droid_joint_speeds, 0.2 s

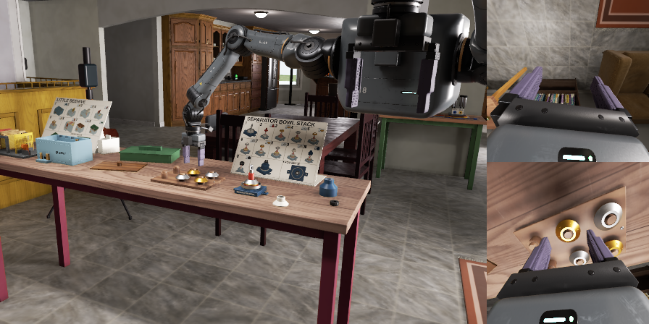R joints 39 109 -114 74 -19 30 72, 3 -793 74, 0 0 -100, 0 100 0, 69. L joints 125 0 -138 50 -81 56 128, 623 150 435, 0 0 -100, 0 100 0, 94. Torso joints 666. Base. Camera 1245 321 487, -80 -55 -24, -57 82 2

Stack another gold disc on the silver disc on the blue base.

[0.17, -0.28, -0.39, -0.22, 0.29, -0.01, 0.18, 0.26, 0.00, 0.00, 0.01, 0.00, 0.00, -0.01, 0.01, 0.00, 0.001, 0.000, 0.000, 0.00]
